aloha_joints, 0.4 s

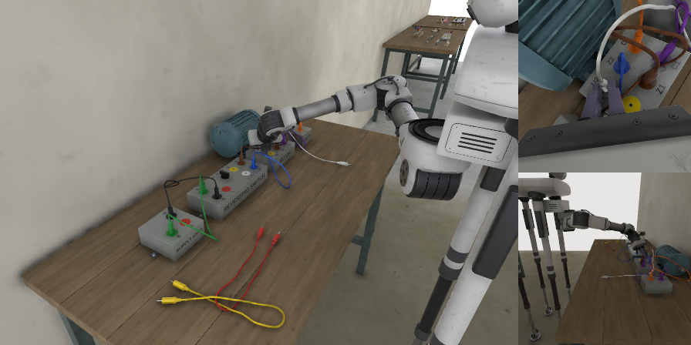R joints 67 102 -102 109 -129 76 97, 812 -226 76, 50 -50 -70, -70 -71 0, 12. Torso joints 593. Base. Camera 229 742 646, 44 -73 -52, -86 -52 0
[1.170, 1.777, -1.773, 1.909, -2.257, 1.331, 1.693, 0.11, 0.593, 0.000, 0.000, 0.000]

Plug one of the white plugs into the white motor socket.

[1.172, 1.778, -1.771, 1.910, -2.252, 1.331, 1.689, 0.22, 0.594, 0.000, 0.000, 0.000]
